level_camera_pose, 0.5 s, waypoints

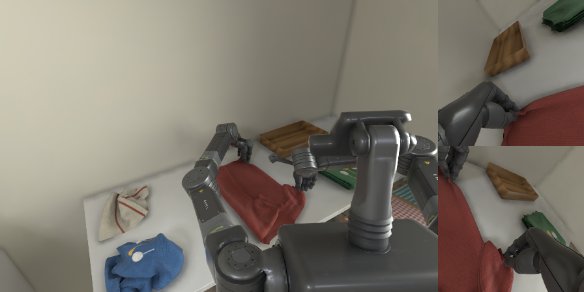R 276 642 740, 1 100 1, 44 -1 90, 0, tips 15 42 125, 22 53 126, 2 48 126, -12 47 122, -28 49 109. L 94 654 956, 2 100 3, -66 4 -75, 0, tips 15 -41 125, 22 -52 126, 2 -48 125, -13 -47 122, -28 -49 109. Base. Camera 675, -2 51 86, 100 5 0
R569660435501600501544499590000t500500500i500500500m500500500r500500500l500500500 L524664489502600503434504425000t500500500i500500500m500500500r500500500l500500500 B500500500

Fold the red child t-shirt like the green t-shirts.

R564652432503600505544494590000t505538479i497477489m504489494 L522660488508599509435512425000t505461479i496522490m503511494r500501499
